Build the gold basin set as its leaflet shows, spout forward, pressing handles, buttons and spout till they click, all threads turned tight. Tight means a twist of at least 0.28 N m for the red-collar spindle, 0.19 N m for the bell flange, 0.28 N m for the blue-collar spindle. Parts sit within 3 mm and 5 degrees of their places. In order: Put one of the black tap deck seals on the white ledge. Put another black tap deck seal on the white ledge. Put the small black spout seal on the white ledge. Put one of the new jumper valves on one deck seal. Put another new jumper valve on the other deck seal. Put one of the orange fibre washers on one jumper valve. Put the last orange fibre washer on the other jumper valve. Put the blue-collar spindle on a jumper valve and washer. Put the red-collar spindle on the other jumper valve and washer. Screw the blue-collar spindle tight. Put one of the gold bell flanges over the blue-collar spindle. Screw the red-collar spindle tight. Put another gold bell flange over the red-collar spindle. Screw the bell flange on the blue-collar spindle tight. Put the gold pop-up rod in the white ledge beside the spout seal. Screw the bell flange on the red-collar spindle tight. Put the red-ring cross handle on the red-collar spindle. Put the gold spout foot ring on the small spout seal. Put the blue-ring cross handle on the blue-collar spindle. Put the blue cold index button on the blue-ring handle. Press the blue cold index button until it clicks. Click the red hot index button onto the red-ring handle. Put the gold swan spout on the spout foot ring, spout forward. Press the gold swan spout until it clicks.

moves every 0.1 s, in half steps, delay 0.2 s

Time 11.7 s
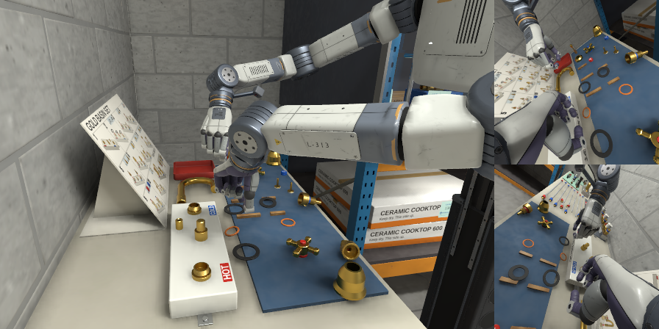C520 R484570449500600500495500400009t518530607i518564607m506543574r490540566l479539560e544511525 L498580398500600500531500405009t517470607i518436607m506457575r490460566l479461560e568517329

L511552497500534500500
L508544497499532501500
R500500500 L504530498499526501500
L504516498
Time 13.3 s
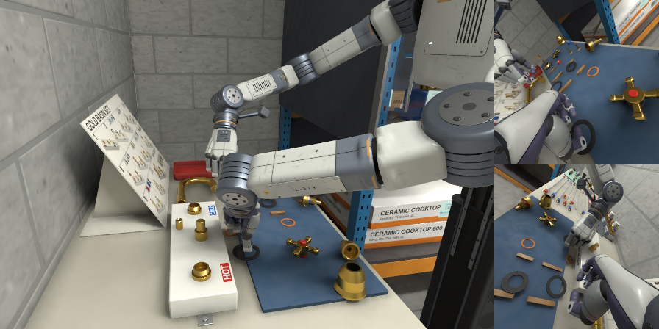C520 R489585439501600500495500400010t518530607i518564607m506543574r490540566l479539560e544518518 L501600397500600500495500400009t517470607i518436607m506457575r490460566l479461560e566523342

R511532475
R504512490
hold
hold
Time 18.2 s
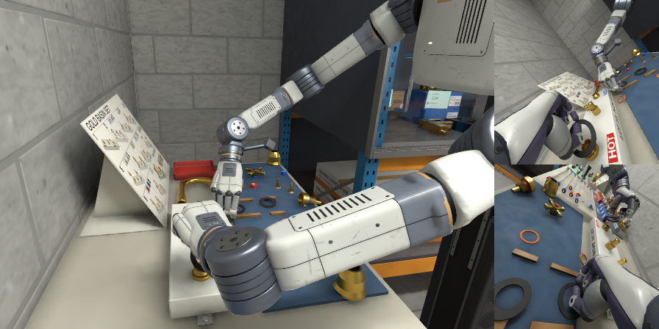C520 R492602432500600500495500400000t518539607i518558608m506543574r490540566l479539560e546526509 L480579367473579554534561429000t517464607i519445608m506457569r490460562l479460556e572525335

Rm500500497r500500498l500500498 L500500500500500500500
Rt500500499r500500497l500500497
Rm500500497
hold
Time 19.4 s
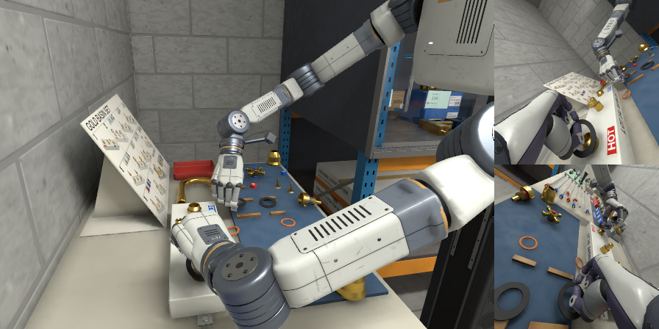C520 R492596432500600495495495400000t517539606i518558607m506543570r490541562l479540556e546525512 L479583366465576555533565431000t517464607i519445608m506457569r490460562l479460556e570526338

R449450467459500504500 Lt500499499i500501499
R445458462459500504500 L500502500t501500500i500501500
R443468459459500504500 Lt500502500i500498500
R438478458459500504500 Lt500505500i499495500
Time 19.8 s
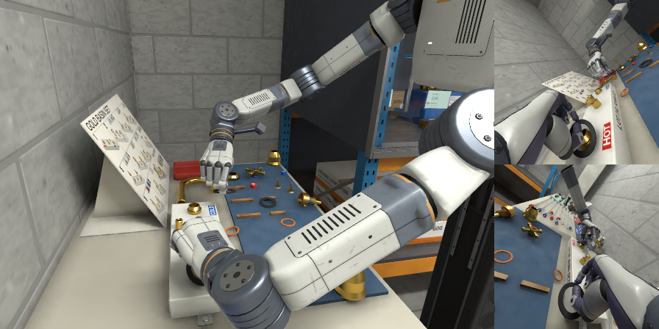C520 R484584426498595470496470405000t517539606i518558607m506543570r490541562l479540556e547527510 L479585367465576555533565431000t517464607i519445608m506457569r490460562l479460556e567524341

R443490462463500502500 Lt500507501i499491500m500500501r500500501l500500501
R453502469469500502500 Lt500504500m500500502r500500502l500500502
R471508479479500503500 Ll500501502
L501500499m500500502r500500502l500500502
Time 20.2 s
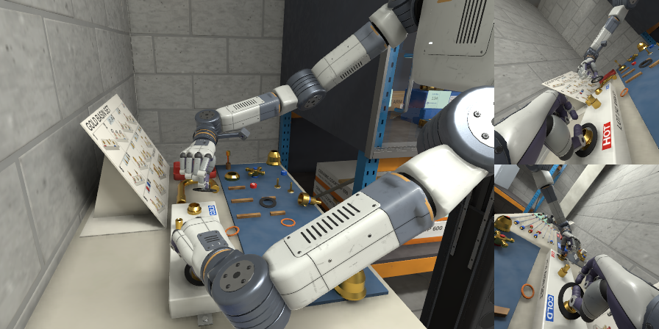C520 R473579417497584445496445416000t517539606i518558607m506543570r490541562l479540556e543529494 L479585367465576555533565431005t517469607i518441608m506457569r490460562l479460556e566523342

Lm500500502r500500502
R500500503500502500500 Lm500500502l500500501
Lm500500502
hold
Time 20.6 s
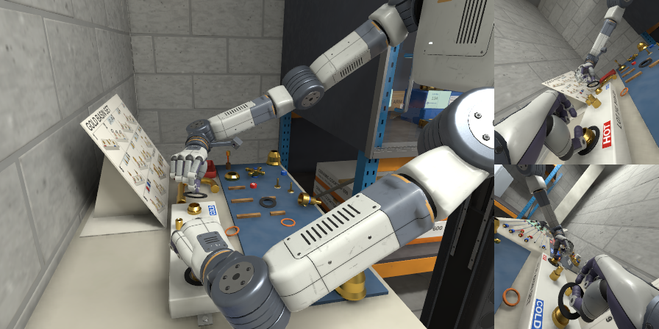C520 R469579414497578437497437422000t517539606i518558607m506543570r490541562l479540556e539526483 L479585366465576555533565431008t518470607i518436608m506457572r490460565l478460559e566523342

L499500499499500499500t499506500i499494500
R499504501499502507500 L499488499496500496500t497518504i497483503
R499508504497504516500 L501476499488500492500t497520509i497480509e545520444
R499516504498504514500 L504474496481500488500t497515509e545510435
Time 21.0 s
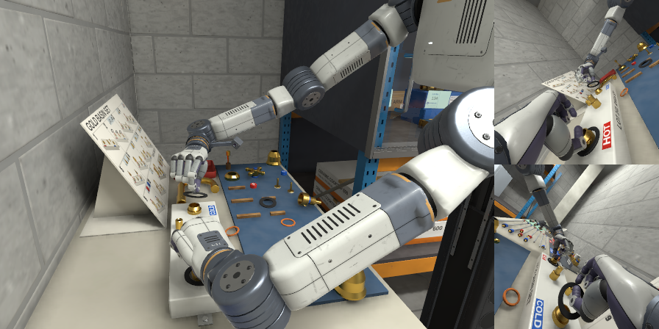C520 R469579414496578437496437422000t517539606i518558607m506543570r490541562l479540556e540527484 L479585366465577554533564431013t517473607i517433608m506457574r490460566l478461559e568524340

R500522500499502507500 L509484492474502484500t499506505i500494505
R500524497 L508498491471502482500t500502502
R499522499 L505508491466502481500t501500500
R499514501 L503512494463500478500
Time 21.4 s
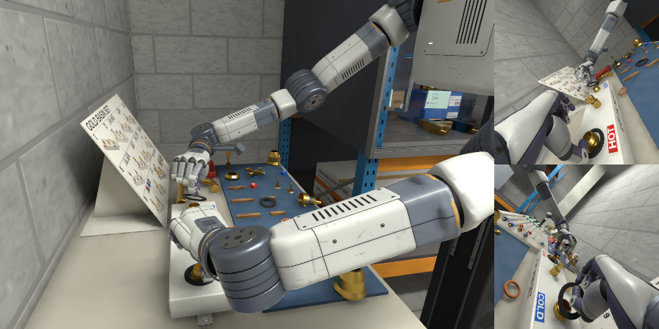C520 R469582415489576436500436423000t517539606i518558607m506543570r490541562l479540556e541529484 L480581365472585545537553424040t514491616i515415617m506457574r490460566l478461559e574525331

R501510501 L503512497463502478500
Ri500499500 L501510501465502479500
Rt500499500i500501500 L500510503466502481500
Rt500497500i500503500 L499512501468502482500
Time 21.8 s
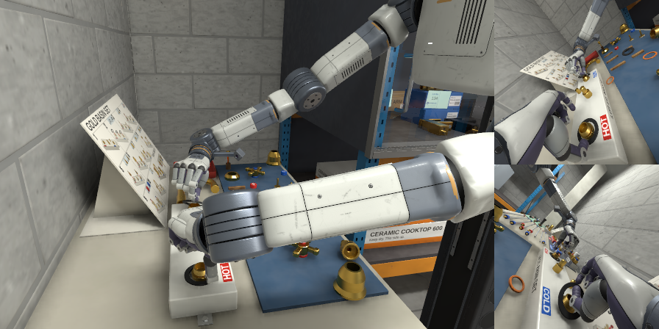C520 R469585415489576436499436423000t517539606i518558607m506543570r490541562l479540556e540527480 L481584363485596524542528414040t515491616i515415617m506457574r490460566l478461559e573520327

R499502499t500494500i499505500 L499510501474502484500
Rt500490500m500500502r500500502l500500502 L497506500482500490500
Rt500489501l500499502 L499502501
Rt500490501i500501500m500500502l500499503
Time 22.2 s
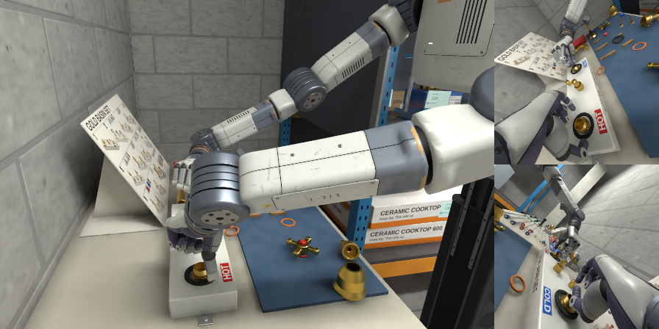C520 R469585415489576436500436423001t517537605i518562608m506543570r490541562l479540556e540527480 L482586362499600501543502410040t515491616i515415617m506457574r490460566l478461559e566514330

Ri500501500m500500502r500500502l500500502
Rm500500502l500500502
Rt501495502m500500502r500500502
Rt501496502
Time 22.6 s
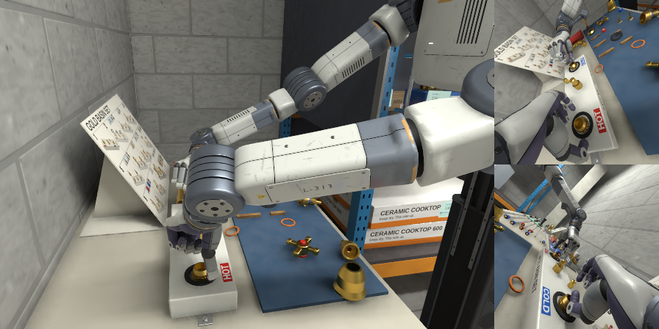C520 R469585415489576437500436423011t517528605i518564608m506543572r490540564l478539559e540527480 L482586362500600500543500410040t515491616i515415617m506457574r490460566l478461559e566514330

L496502499
Rt500498502
hold
hold
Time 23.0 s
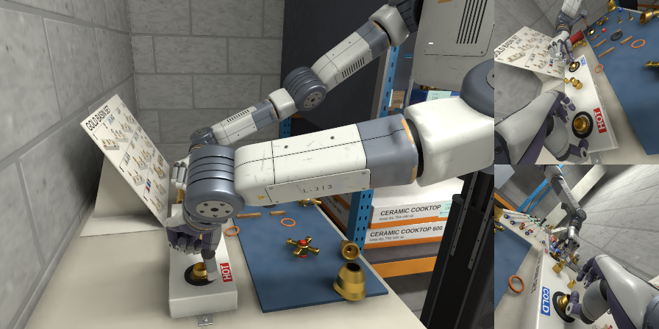C520 R469585415489577437500436423011t518528605i518564608m506543574r490540566l478539560e540527480 L482586362500600500543500410040t515491616i515415617m506457574r490460566l478461559e566514330

Rt500498502m500500501
Rt500498502 L499502499
R501494499501500499500t499485503i498512500 L499508499
R500472497508498500500t496473509i497520509e510508546 L499518499
R499446501515496498500t495470509 L500526500
R499424504524492497500t497485506i499510507 L500522503
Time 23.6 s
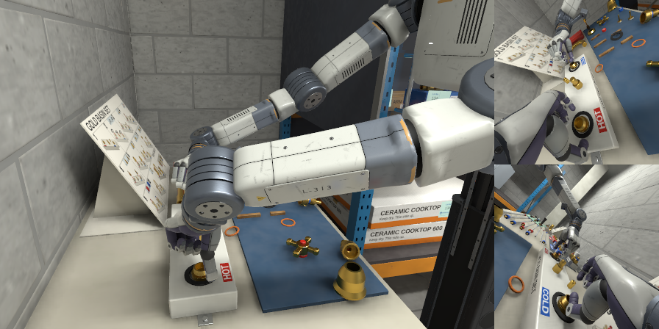C520 R469584415489578438499437422021t517522608i517570608m506543574r490540566l478539560e540527481 L482587362500600500543500410040t515491616i515415617m506457574r490460566l478461559e566514331

R499414510532492497500t500501502 L501518501
R498414514538490496500t501508500 L500512500
R497418521539490495500t501507500 L499510499t500499499i500501500
R496422529539490495500t501504500 L499510499t500495500i500505500m500500499r500500499l501500499
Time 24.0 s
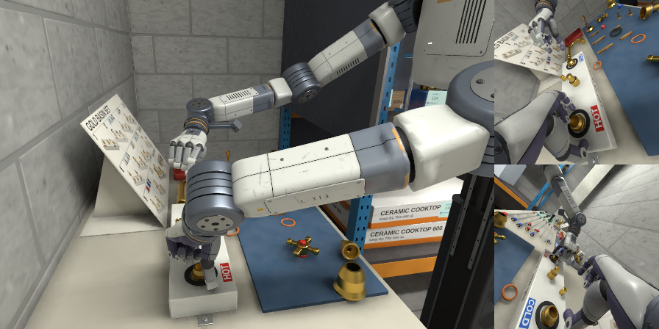C520 R469568417493589456503456410044t514505617i515585617m506543575r490540566l478539560e538521497 L482591362500600500544500410040t515491616i515415617m506457574r490460566l478461559e565516334

R494430537541492496500e465424525 L500514500m500500497r500500497l501500497
R493436544541492496500 L501516499t500496500i500504500
R491450546537492495500 L501518499m500500497r500500497
R492470539534492495500 L503522497m500500497r500500497l500500498
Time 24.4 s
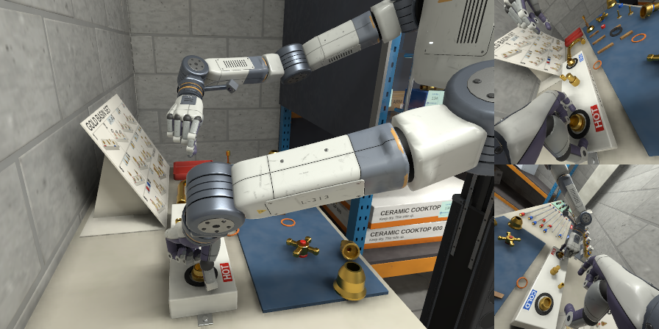C520 R468554425497598482508482402040t515509617i515585617m506543575r490540566l478539560e531507502 L481592363499600500544500410037t515489615i515418617m506457571r491460563l479461557e565516335

R493488529528492496500 L503522497i501502500m500500497
R494498513
R493504505507498498500 Lt501497500i501502499m500499498r499499499l500499499
L503518497
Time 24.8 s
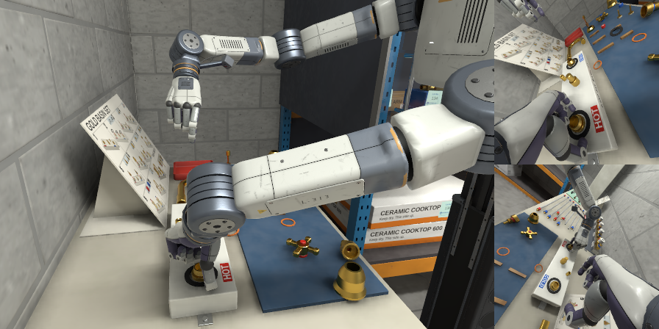C520 R468550432500600500513500401040t515509617i515585617m506543575r490540566l478539560e528500500 L481592363499600500544501410035t515488614i515419616m506457568r491460560l479461555e564516335

R496502499 L503512497i500502500
L503508497t501499501i500500501m500500502r500500502l500500501
L503504497t500501501i499498501m500501505l500500503
L503500497t500503500i499497500m500501507l500500503
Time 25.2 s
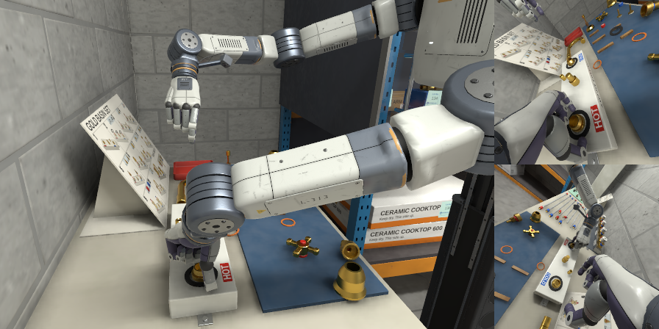C520 R467550432500600501513501401040t515509617i515585617m506543575r490540566l478539560e528500500 L481592363499600500544500410035t515488614i516419615m506456567r490459560l478460554e564516335

L503498497t500503500r500500502
Lt501503500i500497500r500500502l500500502
Li500499500r500500502
Lr500500502
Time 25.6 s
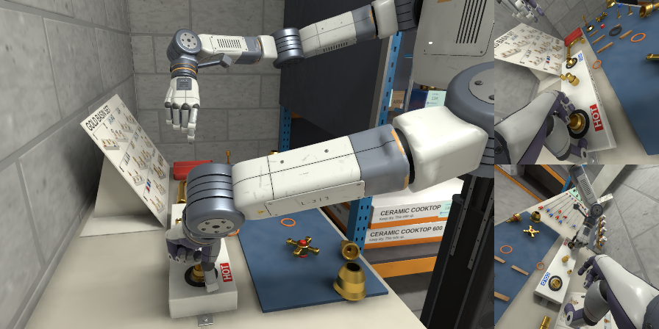C520 R467550432500600501513501401040t515509617i515585617m506543575r490540566l478539560e528500500 L482592362500600500543500410038t515490614i515416615m506457574r490459563l478460557e565516334

Lr500500502l501501501
Lt499499500
hold
hold
R501502499 L500498500
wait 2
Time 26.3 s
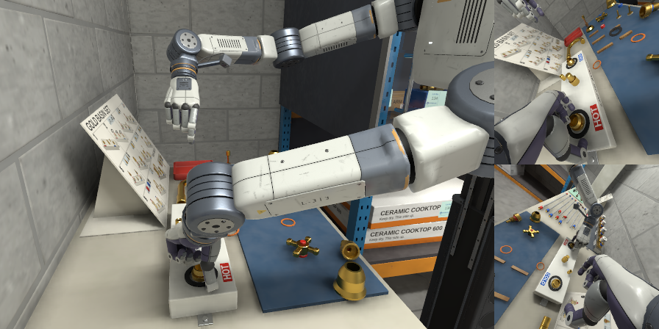C520 R467550432500600501513501401040t515509617i515585617m506543575r490540566l478539560e528500500 L482592362500600500543500410038t515490614i515416615m506457574r490459566l479461559e565516334

hold
L503470505e506486473
L506442514501496499500t501497496i501505493e512476454
L518448543507490495500t501497499i501503500e520482454
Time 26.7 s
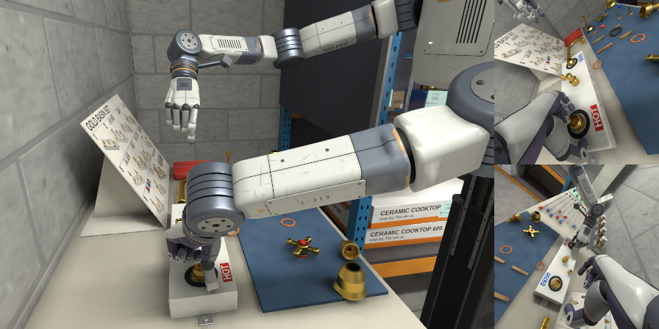C520 R467550432500600501513501401040t515509617i515585617m506543575r490540566l478539560e528500500 L482591362500600500543500410038t515490614i515416615m506457574r490459566l479461559e565516334

L532480575511482494500t500496499i500504500m500500498r500500498l500500498e524506470
L541500595514476491500t500498498i499500500m500499500r500500501l500500501e524518482
L541504598516472491500t500498499i500504497m500500499r500500499l500500499e522520487
L541508598518468489500m500500497r500500498l500500498
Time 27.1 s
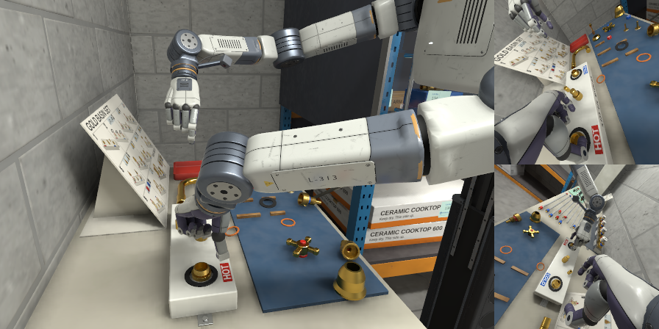C520 R467550432500600501513501401040t515509617i515585617m506543575r490540566l478539560e528500500 L486583373502600505551503414033t515486613i515420614m506457573r490459565l479461558e568514326

L541510595519468490500t501500497i501500496m500500501r500500501l500500501
L542512597521466489500t500501500i500499500m500500501r500500501l500500501
L542512594521464489500t500498499i500501500m500500499r500500499l501500499
L542514597520464486500t500501501i500500499m500500501r500500501l501500500
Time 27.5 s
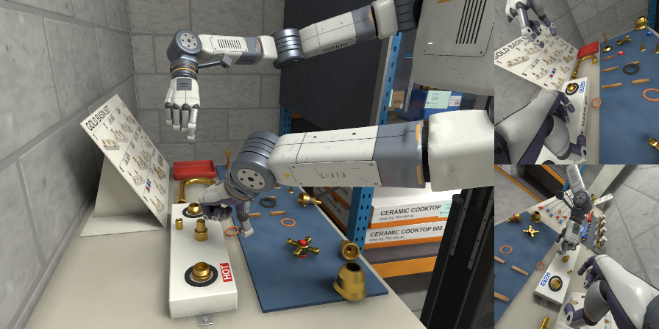C520 R467550432500600501513501401040t515509617i515585617m506543575r490540566l478539560e528500500 L494585393507598517568508427030t516485610i516422609m506456573r490460565l478461559e572518324

L541514595522464487500t500498499i500503498m500500499r500500499l501500499
L542516597522464487500m500500497r500499498l500499498
L542518597521464489500m500500497r500500497l500500497
L541518595518464489500t500500498i500499500m500500502r500500502l500500502
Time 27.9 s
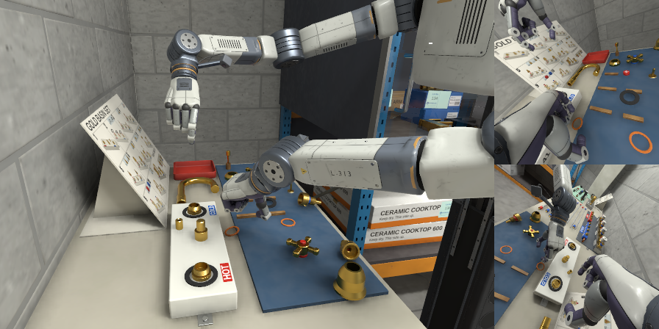C520 R467550432500600501513501401040t515509617i515585617m506543575r490540566l478539560e528500500 L503588415508593535586511450029t515484610i516424609m506456572r490459564l479460558e576526329

L542522594518466489500t500501498i499497500m500500504r500500502l500501503
L541526593518468489500r500500502
L539528589516470491500r500500501
L534528576515472492500i500499500
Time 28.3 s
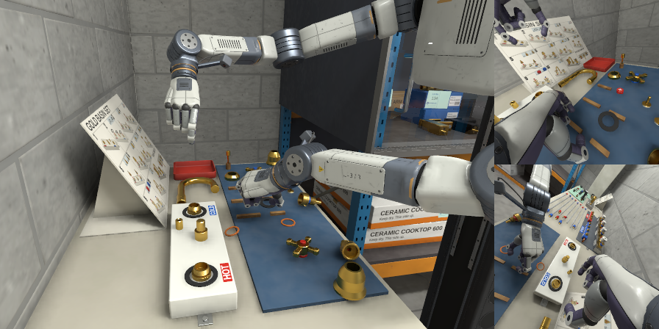C520 R467550432500600501513501401040t515509617i515585617m506543575r490540566l478539560e528500500 L510591432506588547595510469029t515484608i516422609m506457573r490459565l479461559e583537338

L527528559511476494500t500501500
L514518532507486495500
hold
hold
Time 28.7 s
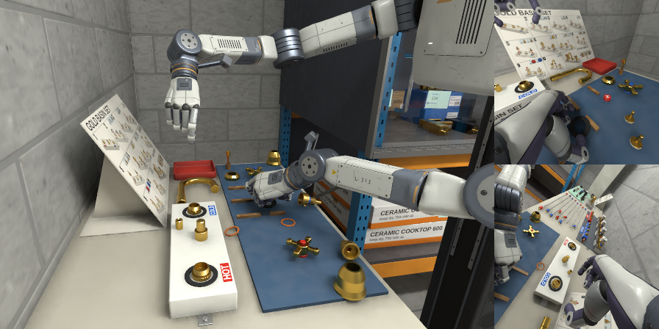C520 R467550432500600501513501401040t515509617i515585617m506543575r490540566l478539560e528500500 L516596447502583556599506488031t516485608i516421609m506456574r490460566l479461559e596550356

hold
L500510500
R500500500 L500520503
L501524501
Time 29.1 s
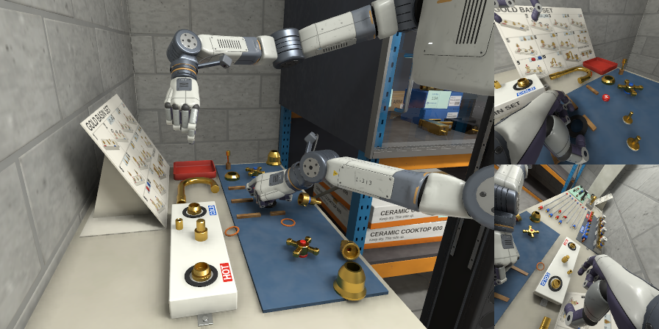C520 R467550432500600501513501401040t515509617i515585617m506543575r490540566l478539560e528500500 L516597447502583556599506488031t515485608i516421609m506456574r490460566l479461559e596550356

L500518500t501496499i501505499
L499512499t501495499
L500508500
L500504500t501495500i501505500
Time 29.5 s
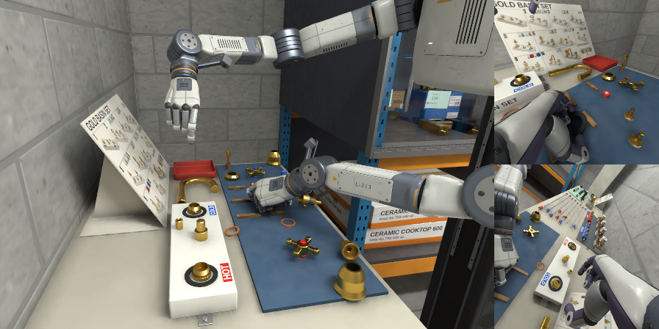C520 R467550432500600501513501401040t515509617i515585617m506543575r490540566l478539560e528500500 L516601447502583556599506488027t516482607i516425608m506456574r490460566l479461559e596551357

Lt500498499i500502499m500500499
Lm500500498r500500498l500500498
Lm500500497
Lr500500497
hold
Lt499499500i500502500m500500499l501499499
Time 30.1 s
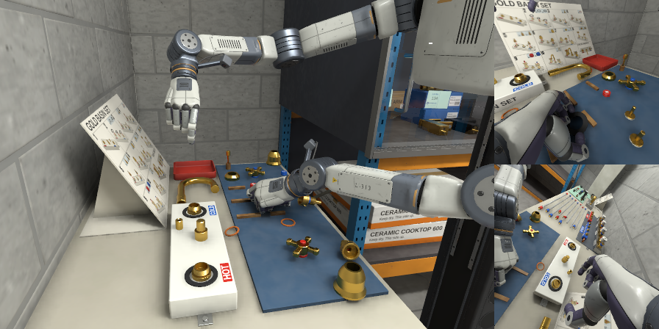C520 R467550432500600501513501401040t515509617i515585617m506543575r490540566l478539560e528500500 L516601447502583556599506488025t517481606i516425607m506456572r490460564l478461558e596551357

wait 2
L500492500
L499482499
L497464497
L492450491499500499500e486490480
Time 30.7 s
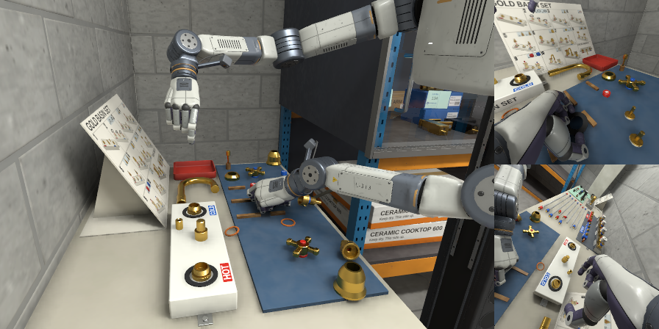C520 R467550432500600501513501401040t515509617i515585617m506543575r490540566l478539560e528500500 L516600447502583556599506488025t516481607i516425607m506456570r490460562l479460557e596551357

L479436473497500500500e474480466
L463432451496500499500
L451438432493500499500
L443450422493500499500
